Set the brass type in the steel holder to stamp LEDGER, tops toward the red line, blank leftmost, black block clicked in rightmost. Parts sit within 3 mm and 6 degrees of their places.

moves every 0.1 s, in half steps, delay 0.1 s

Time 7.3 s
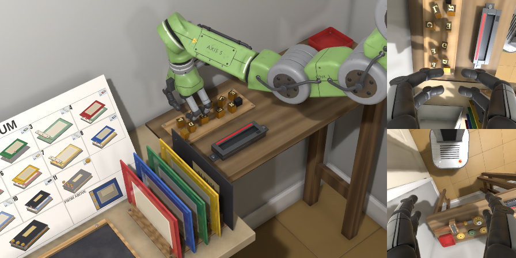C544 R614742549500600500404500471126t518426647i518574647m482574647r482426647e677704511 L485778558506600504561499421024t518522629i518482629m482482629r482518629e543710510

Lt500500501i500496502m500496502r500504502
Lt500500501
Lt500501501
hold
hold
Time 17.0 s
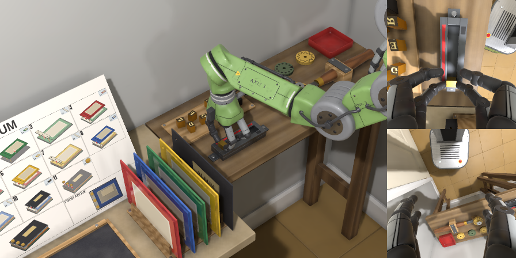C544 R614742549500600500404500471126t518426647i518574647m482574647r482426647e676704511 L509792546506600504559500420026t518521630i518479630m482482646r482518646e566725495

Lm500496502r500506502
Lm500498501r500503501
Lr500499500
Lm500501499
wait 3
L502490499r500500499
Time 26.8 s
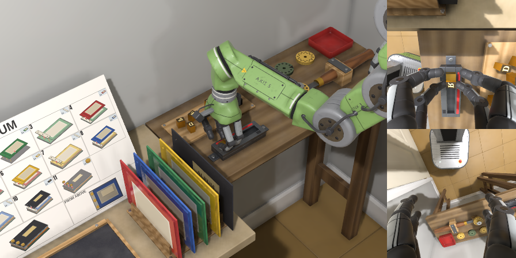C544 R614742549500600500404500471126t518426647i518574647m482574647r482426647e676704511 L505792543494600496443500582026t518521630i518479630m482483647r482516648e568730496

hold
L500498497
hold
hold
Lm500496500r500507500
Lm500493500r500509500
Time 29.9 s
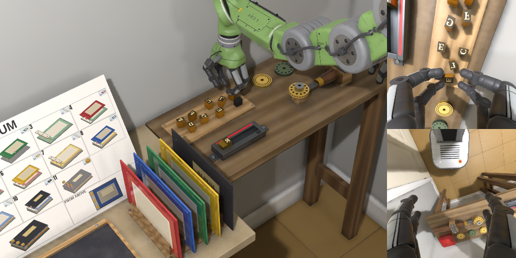C544 R614742549500600500404500471126t518426647i518574647m482574647r482426647e677704510 L511788591495600494426500567026t518521630i518479630m482478647r482521647e555708531

L502498499502500499500
hold
hold
L503502498
L505508496
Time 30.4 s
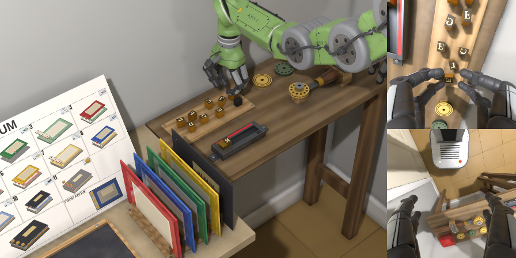C544 R614742549500600500404500471126t518426647i518574647m482574647r482426647e677704511 L511789591496600495426500567026t518521630i518479630m482478647r482521647e554708531

L505512496
L503512498
L500508500
L498502504
L493498508
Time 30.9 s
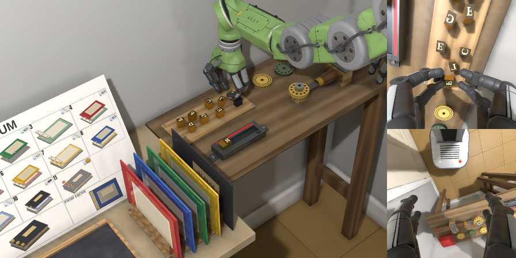C544 R614742549500600500404500471126t518426647i518574647m482574647r482426647e677704511 L511791591496600495426500567026t518521630i518479630m482478647r482521647e554707532

L490498510
L488498511m500501499
L492498506
L498494501
L505494496
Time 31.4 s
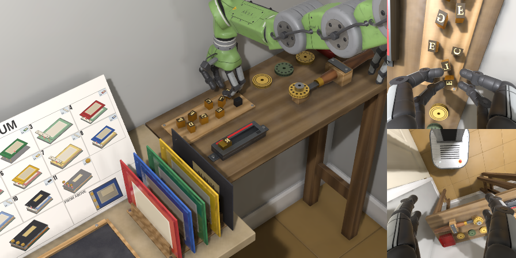C544 R614742549500600500404500471126t518426647i518574647m482574647r482426647e677704511 L508791594496600494426501567026t518521630i518479630m482479646r482521647e550701536

L508496494
L508500491
L505504494
L503508498
L502508499
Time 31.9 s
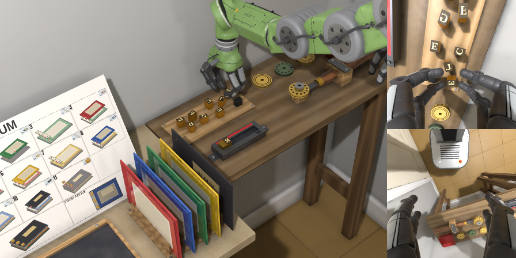C544 R614742549500600500404500471126t518426647i518574647m482574647r482426647e677704511 L509793593496600494426500567026t518521630i518479630m482479646r482521647e551703535

L502504499
hold
hold
hold
hold
hold
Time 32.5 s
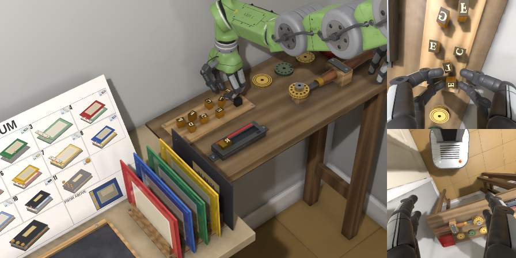C544 R614742549500600500404500471126t518426647i518574647m482574647r482426647e677704510 L509793593496600495426500567026t518521630i518479630m482479646r482521647e551702536

hold
Lm500506500r500493499
hold
Lr500494500
Lm500504500r500496500
Lm500506500r500494500
Lm500509499r500492498
Lm500510498r500490497
Lm500512497r500488496
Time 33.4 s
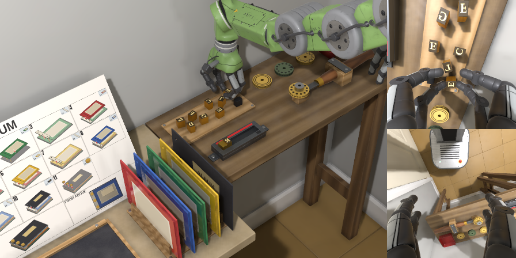C544 R614742549500600500404500471126t518426647i518574647m482574647r482426647e677704511 L509793593496600495426500567026t518521630i518479630m482484648r482516648e551702536

Lm500513496r500487495
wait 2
L503490498
L503480498
L503468498
L501462494
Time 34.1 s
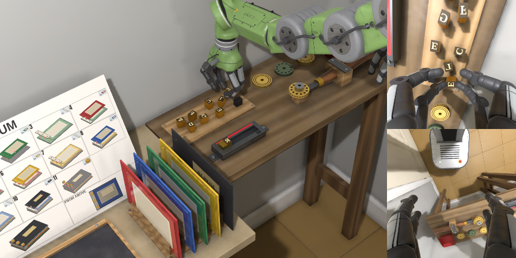C544 R614742549500600500404500471126t518426647i518574647m482574647r482426647e677704511 L509790593495600495426500567026t518521630i518479630m482484648r482516648e552704534

L503464480500504500500
L503472463500506500500
L502484439500510500500
L501494420500514500500
L502500404500516500500
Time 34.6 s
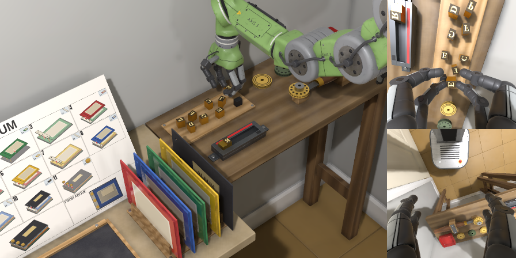C544 R614742549500600500404500471126t518426647i518574647m482574647r482426647e677704511 L509785582495600496431500572026t518521630i518479630m482484648r482516648e557715521

L501498400498516501500
L500500398497516500500
L502500402499516498500
L501500407499516498500
Re498498501 L502500414497514500500e527528445
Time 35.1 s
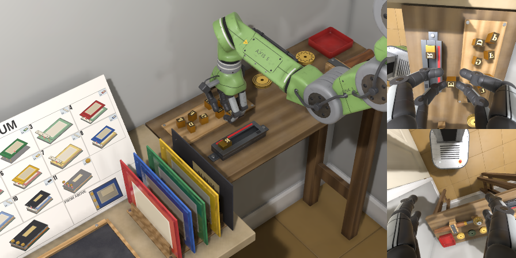C544 R614742549500600500404500471126t518426647i518574647m482574647r482426647e676704511 L509784557494600497442499582026t518521630i518479630m482484648r482516648e566725502

L501506434497512500500
L501512454
L501512477500504500500
L502510489
L502506496498500501500
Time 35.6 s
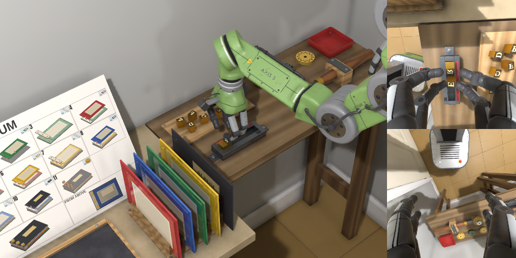C544 R614742549500600500404500471126t518426647i518574647m482574647r482426647e676703511 L509787546494600497447500585026t518521630i518479630m482484648r482516648e569728496

hold
L503498500
hold
hold
L502502496
L502504496500498500500
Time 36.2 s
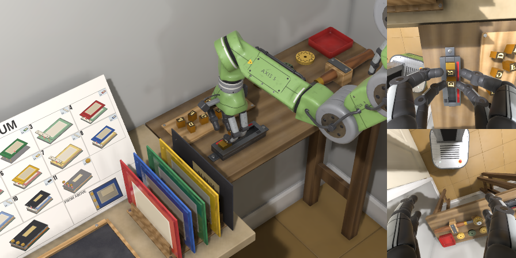C544 R614742549500600500404500471126t518426647i518574647m482574647r482426647e677703511 L509788546494600496447500585026t518521630i518479630m482484648r482516648e569728496

L502508496500496500500
L502508499
L503510498
L502510499
L500510497
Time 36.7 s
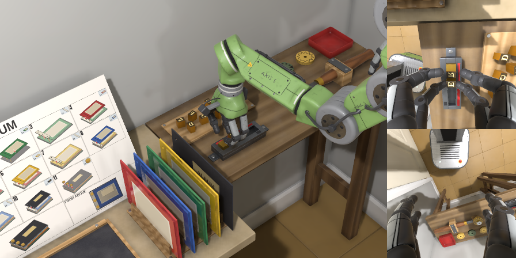C544 R614742549500600500404500471126t518426647i518574647m482574647r482426647e677703511 L509791546494600495446501584026t518521630i518479630m482484648r482516648e569729496

L499506498
L499504498
L499500496
hold
hold
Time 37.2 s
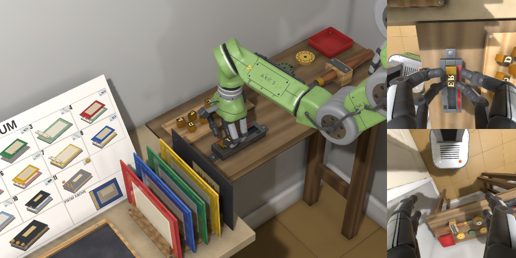C544 R614742549500600500404500471126t518426647i518574647m482574647r482426647e677703511 L509792546494600496446500584026t518521630i518479630m482484648r482516647e569729496

L502498499
hold
Lm500496500r500504500
Lm500493500r500507500
Lm500491500r500509500
hold
Lm500499499r500501499
Lm500503499r500497499
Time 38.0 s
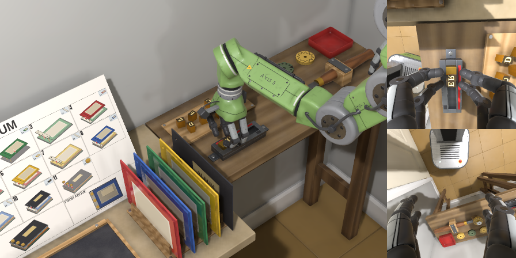C544 R614742549500600500404500471126t518426647i518574647m482574647r482426647e677703511 L509792545494600496446500584026t518521630i518479630m482476648r482525648e569729496

Lm500503499
hold
hold
hold
L502490499
L502482499
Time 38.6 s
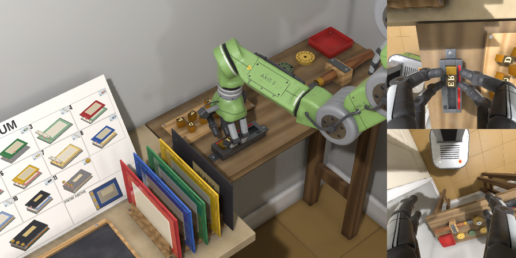C544 R614742549500600500404500471126t518426647i518574647m482574647r482426647e677703511 L509791545494600495446500584026t518521630i518479630m482478647r482521647e569729496

L500472503500492500500
L494470509502478499500
L485476521500452500500
L476486532500428500500
L473494545500408500500
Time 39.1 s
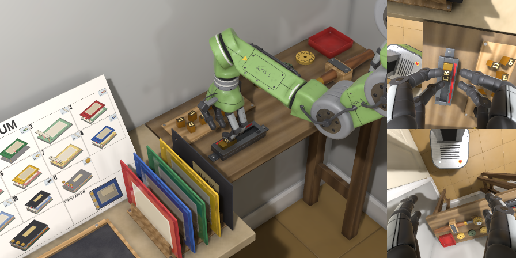C544 R614742549500600500404500471126t518426647i518574647m482574647r482426647e677703511 L506786549496600494422500563026t518521630i518479630m482478647r482521647e565726500

L471498551500396500500
L471498556500392500500
L473496555501394502500
L477500549501406502500
L481504539501426502500
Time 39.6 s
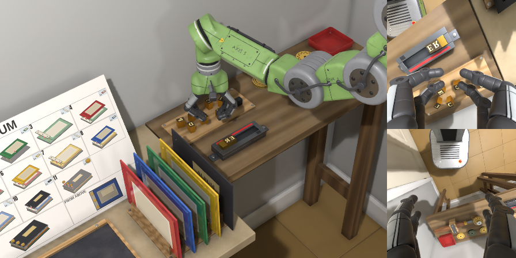C544 R614742549500600500404500471126t518426647i518574647m482574647r482426647e677703511 L498786563502600492403500477026t518521630i518479630m482478647r482521647e552715514

L491506524501454502500
L497506510501478502500
L501504502
hold
hold
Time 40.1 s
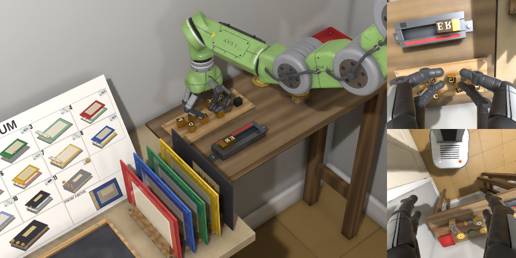C544 R614742549500600500404500471126t518426647i518574647m482574647r482426647e677703510 L497788567503600493410500457026t518521630i518479630m482478647r482521647e549712517

L502498499500500500500
L502498499
hold
L503500498
L502502499
L502506499
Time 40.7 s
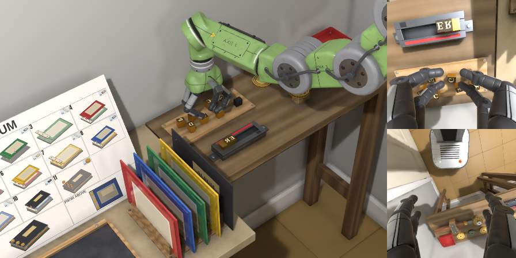C544 R614742549500600500404500471126t518426647i518574647m482574647r482426647e677703510 L496788567503600493410500456026t518521630i518479630m482478647r482521647e548712517

L502510499
L502516499
L502516499
L502514499
L503510498
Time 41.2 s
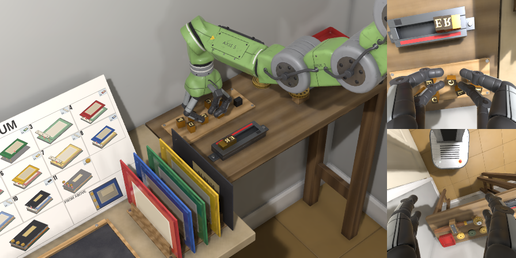C544 R614742549500600500404500471126t518426647i518574647m482574647r482426647e677703510 L496792567503600493410500457026t518521630i518479630m482478647r482521647e548712518

L502504499
L503502498
hold
hold
hold
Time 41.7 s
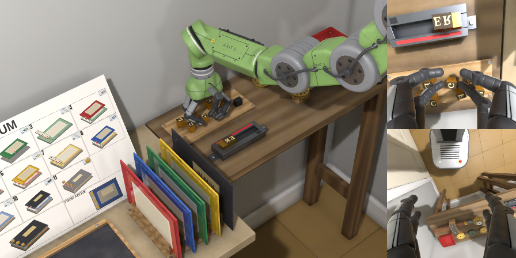C544 R614742549500600500404500471126t518426647i518574647m482574647r482426647e677703510 L496794567503600493410500457026t518521630i518479630m482478647r482521647e548712518

Lm500507499r500493500
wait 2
Lm500504500r500496500
Lm500506500r500494499
Lm500509499r500492498
Lm500511498r500491497
Lm500512496r500489496
Lm500513495r500488495
Lm500511495r500487495
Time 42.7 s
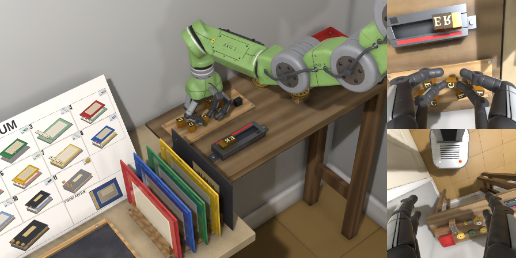C544 R614742549500600500404500471126t518426647i518574647m482574647r482426647e677703511 L496794567503600493410500457026t518521630i518479630m482484647r482516647e548712518

L502498499
hold
L502496499
L502490499
L502480499
L503468498
L506462495500508500500
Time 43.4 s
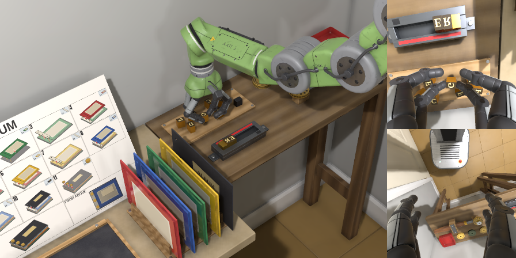C544 R614742549500600500404500471126t518426647i518574647m482574647r482426647e677703511 L496790567503600493410500457026t518521630i518479630m482484647r482516647e548712517

L516466481500532500500
L527476465500560500500
L541486450500590500500
L547494443500610500500
L552498439499620498500
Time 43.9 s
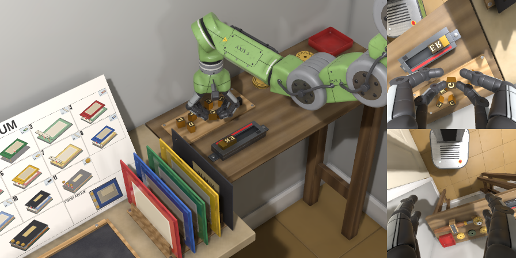C544 R614742549500600500404500471126t518426647i518574647m482574647r482426647e677703510 L503785558498600493401499515026t518521630i518479630m482484647r482516647e559720507

L551502445499618498500
L545506457499600498500
L535512470498574501500
L520512483498542501500
L510512493500516500500
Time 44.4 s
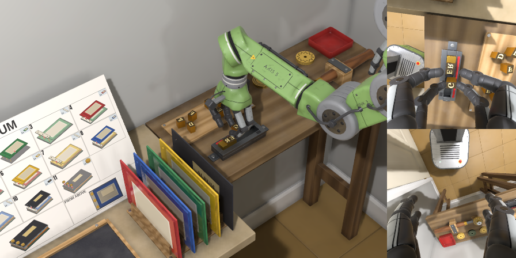C544 R614742549500600500404500471126t518426647i518574647m482574647r482426647e676703511 L513787548494600495439500580026t518521630i518479630m482484647r482516647e571727496

hold
hold
hold
hold
L498500497500502500500
L496504495
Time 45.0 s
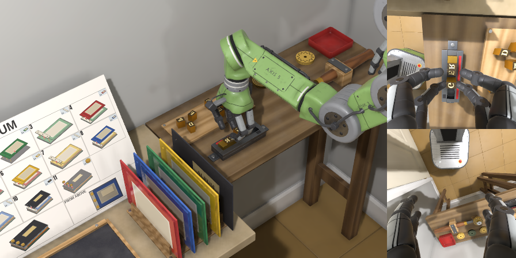C544 R614742549500600500404500471126t518426647i518574647m482574647r482426647e677703511 L513788548494600496441500581026t518521630i518479630m482484647r482516647e571727496

L498508497
L500508500
L502508499
L502510499
L502510496
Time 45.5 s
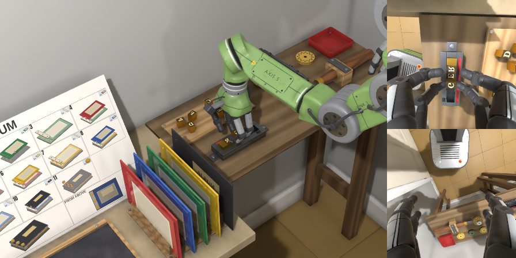C544 R614742549500600500404500471126t518426647i518574647m482574647r482426647e677703511 L512791548494600496441500581026t518521630i518479630m482484647r482516647e570728496

L500508497
L499504496
L498502497
hold
hold
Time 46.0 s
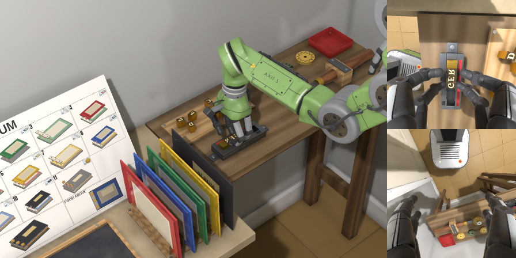C544 R614742549500600500404500471126t518426647i518574647m482574647r482426647e677703511 L512792547494600496441500581026t518521630i518479630m482484647r482516647e570728496

hold
Lm500494500r500506500
Lm500491500r500509500
Lm500491500r500509500
Lm500495500r500505500
Lm500501500r500499500
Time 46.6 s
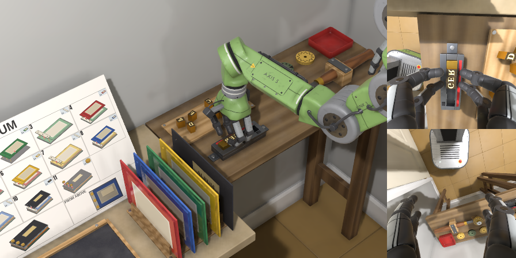C544 R614742549500600500404500471126t518426647i518574647m482574647r482426647e677703511 L511792547494600496441500581026t518521630i518479630m482475647r482524647e570728496

Lm500504500r500497500
Lr500496500
hold
hold
L502490499
L502480499
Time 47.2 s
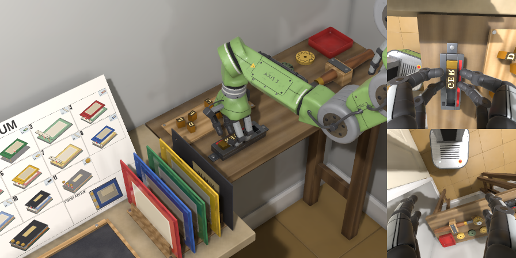C544 R614742549500600500404500471126t518426647i518574647m482574647r482426647e677703511 L511792547494600496441500581026t518521630i518479630m482479647r482520647e570728496

L502470499500496500500r500501500
L500468497500488500500m500499500
L496474501500474500500
L491486502500458500500
L488494504500438500500
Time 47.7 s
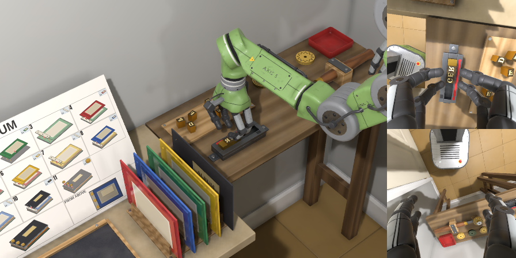C544 R614742549500600500404500471126t518426647i518574647m482574647r482426647e677703511 L510786547495600495428500569026t518521630i518479630m482479647r482521647e569726497

L484498505500420500500
L482498509500404500500
L481496511500392500500
L481498514500386500500
L479498518500384500500
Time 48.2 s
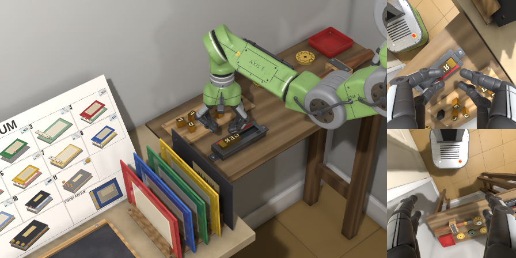C544 R614742549500600500404500471126t518426647i518574647m482574647r482426647e677703511 L506786550501600492400500490026t518521630i518479630m482479647r482521647e562721502

L478498521500384500500
L478498524500384500500
L476496528501384502500
L472496530501384502500
L470496530501386502500
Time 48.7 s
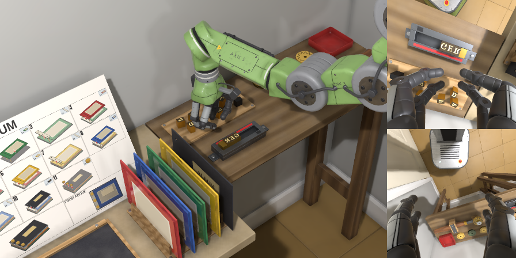C544 R614742549500600500404500471126t518426647i518574647m482574647r482426647e677703511 L499786557507600497458500409026t518521630i518479630m482479647r482521647e553714509

L469498528500390500500e467478522
L471498524500404500500
L475498521501420502500
L480500517501438502500
L487504512501456502500
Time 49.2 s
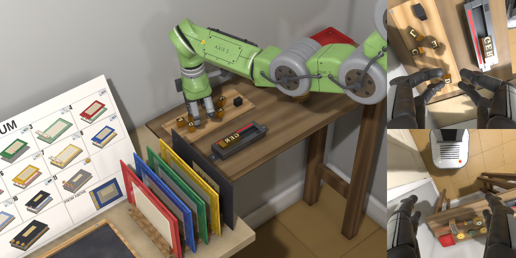C544 R614742549500600500404500471126t518426647i518574647m482574647r482426647e677704511 L491786563507600502536499407026t518521630i518479630m482479647r482521647e545709513

L492506506501476502500
L498508501501488502500
L502504499
L503500498500500500500
hold
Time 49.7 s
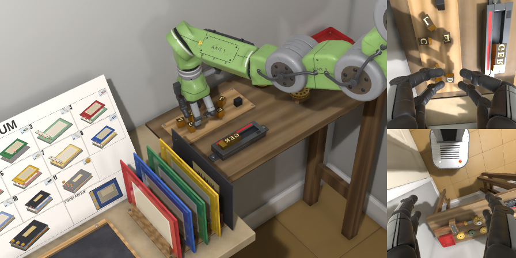C544 R614742549500600500404500471126t518426647i518574647m482574647r482426647e677704511 L490788564507600503547500412026t518521630i518479630m482479647r482521647e544708514

L502498499
L503500498e497488502
L503504498500502500500
L505510496
L506516495500502500500
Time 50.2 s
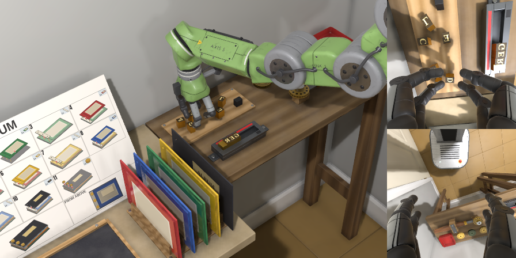C544 R614742549500600500404500471126t518426647i518574647m482574647r482426647e677703510 L490790564507600503546499411026t518521630i518479630m482479647r482521647e544707515

L503510498
L502506496
L504502492
L509500488m500501499
L509500486
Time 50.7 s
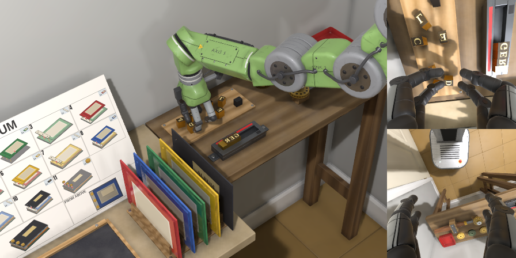C544 R614742549500600500404500471126t518426647i518574647m482574647r482426647e677703510 L491791563507600503546500411026t518521630i518479630m482478647r482521647e544708514

L509500486m500502498
L508498487
L504496495
L501494502m500499501
L499496506
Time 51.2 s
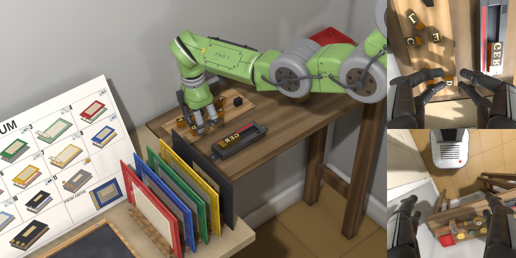C544 R614742549500600500404500471126t518426647i518574647m482574647r482426647e677703511 L492791561507600503546500411026t518521630i518479630m482480645r482521647e546709512

L499502506
L500506503
L501506502
L503508498
hold
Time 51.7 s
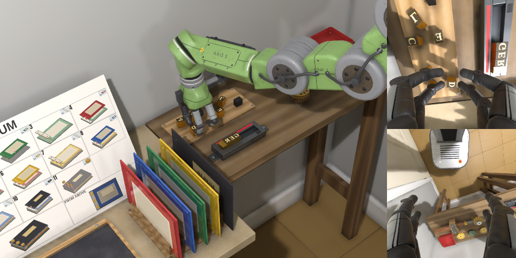C544 R614742549500600500404500471126t518426647i518574647m482574647r482426647e677703510 L491793562507600503546500411026t518521630i518479630m482479646r482521647e545709513

L502500499
hold
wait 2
Lm500507500r500493499
hold
Lr500494500
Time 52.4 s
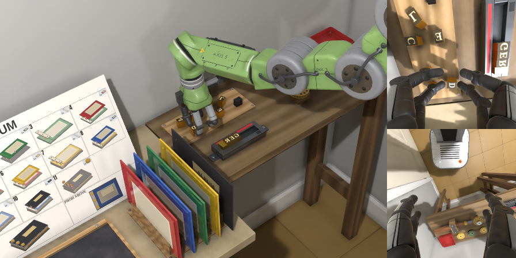C544 R614742549500600500404500471126t518426647i518574647m482574647r482426647e677703510 L491794562507600503546500411026t518521630i518479630m482483647r482518647e545709513

Lm500504500r500496500
Lm500506499r500493499
Lm500508499r500491498
Lm500510498r500489497
Lm500511497r500488496
Lm500513495r500487495
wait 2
L503490498
L503480498
L503468500
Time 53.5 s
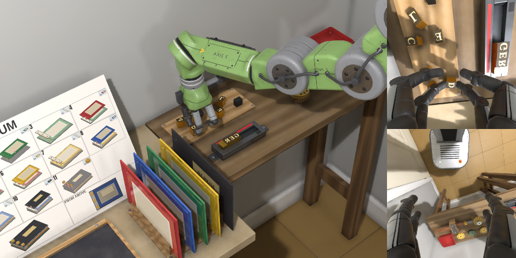C544 R614742549500600500404500471126t518426647i518574647m482574647r482426647e677703511 L491793562507600503546500411026t518521630i518479630m482484648r482516648e545709513

L509462498
L527464493500496500500
L551474488500494500500
L574486483500492500500
L592494480500490500500
